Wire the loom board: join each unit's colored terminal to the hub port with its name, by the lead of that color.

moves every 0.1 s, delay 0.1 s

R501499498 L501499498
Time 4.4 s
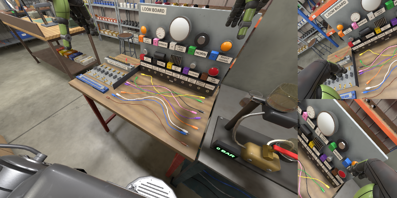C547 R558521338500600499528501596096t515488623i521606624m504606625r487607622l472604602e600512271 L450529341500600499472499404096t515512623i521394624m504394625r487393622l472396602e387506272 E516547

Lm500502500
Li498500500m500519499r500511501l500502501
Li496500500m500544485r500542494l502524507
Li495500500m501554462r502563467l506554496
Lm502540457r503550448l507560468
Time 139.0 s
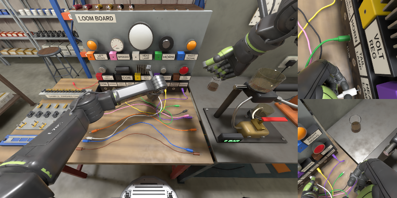C547 R547554335432569523571555543011t518528606i517565607m506544574r490540566l479539560e620540278 L513622380550559564577436499001t517465606i518443609m506455562r490457556l478458551e444578312 E500547

L498499501t501491496
L498498504
L498497507t502490495
L499498508t502488494i502512493
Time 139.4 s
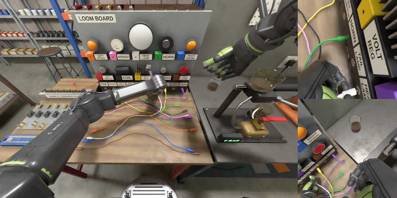C547 R547554335432569523571555543011t518528606i517565608m506544574r490540566l479539560e620540278 L513622381550559563577436500001t516465606i518443609m506455562r490457556l478458551e445578313 E500547

L499498509t503487493i503514491
L498498509t503485492i503516490
L498498508t504484491i504517488
L499497507t504482490i504519487
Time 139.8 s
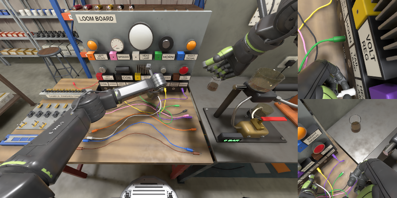C547 R547554336432569523571555543011t518528606i517565607m506544574r490540566l479539560e620540278 L513622383550559563577436500001t516465605i519443609m506455562r490457556l478458551e446577313 E500547

L499497509
L499498509
L499498509
L498498510
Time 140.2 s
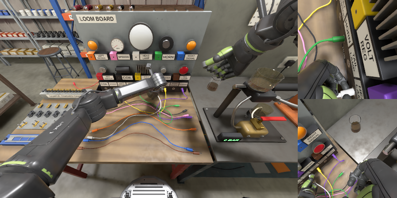C547 R547554336432569523571555543011t518528606i517565607m506544574r490540566l479539560e620540279 L513622384550559563577436500000t515464605i518443609m506455562r490457556l478458551e447577314 E500547

hold
hold
Lt505483491i504518488
L498498505t503492496i502510495
L498498501t500501500i500501500
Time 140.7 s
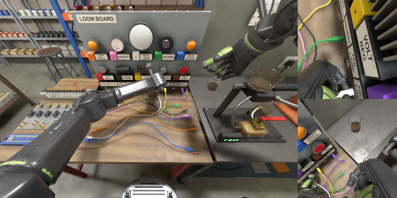C547 R547554336432569523571555543011t518528606i517565608m506544574r490540566l479539560e620540279 L513622384550559563577436500000t514464605i518443609m506455562r490457556l478458551e446577314 E500547

L498498500t500503500i500498500
Lt500505500i500495500
Lt501507500i499491499m500501503r500502502l500501502
Lt502506501i499493499m500502507r500503504l501502503
